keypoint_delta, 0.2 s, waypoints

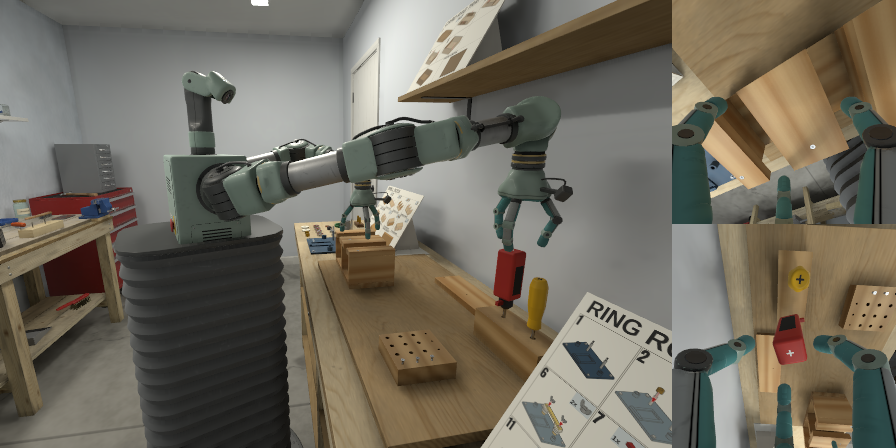R 384 190 667, 2 100 6, -96 0 29, 75, tips 0 -45 146, 39 23 147, -39 23 147. L 94 286 1142, 0 100 0, 16 0 -99, 138, tips 0 77 147, 67 -38 146, -67 -38 147. Base. Camera 462, 0 22 97, 100 1 0

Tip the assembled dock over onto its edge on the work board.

R500500500505501498496501501t500500500i500500500m500500500 L503523500501501497497499506t500501500i500500500m500501500 B500500500
